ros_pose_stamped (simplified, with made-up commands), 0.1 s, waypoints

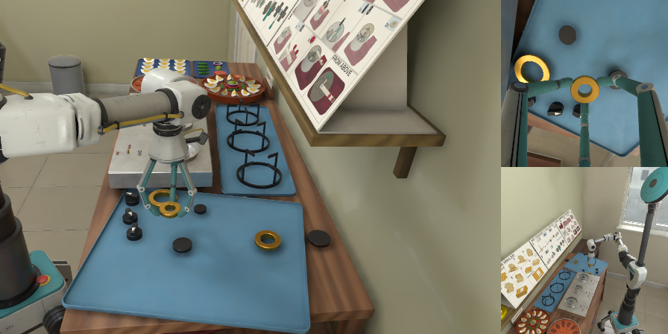R 296 -513 68, 0 0 -100, -69 -72 0, 45, tips 0 -28 198, 25 15 199, -25 15 199. Base. Camera -122 -1160 665, 61 59 -53, 72 -69 8
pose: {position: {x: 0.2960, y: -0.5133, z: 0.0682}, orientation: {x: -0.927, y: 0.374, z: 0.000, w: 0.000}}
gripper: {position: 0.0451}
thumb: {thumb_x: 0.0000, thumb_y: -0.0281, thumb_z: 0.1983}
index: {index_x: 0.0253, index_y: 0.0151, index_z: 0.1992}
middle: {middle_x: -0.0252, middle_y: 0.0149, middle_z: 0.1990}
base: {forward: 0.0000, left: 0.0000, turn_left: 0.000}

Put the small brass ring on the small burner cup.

pose: {position: {x: 0.3294, y: -0.4723, z: 0.1172}, orientation: {x: -0.927, y: 0.374, z: -0.001, w: 0.000}}
gripper: {position: 0.0305}
thumb: {thumb_x: 0.0000, thumb_y: -0.0141, thumb_z: 0.1953}
index: {index_x: 0.0049, index_y: 0.0026, index_z: 0.1924}
middle: {middle_x: -0.0053, middle_y: 0.0034, middle_z: 0.1930}
base: {forward: -0.0005, left: 0.0004, turn_left: 0.001}
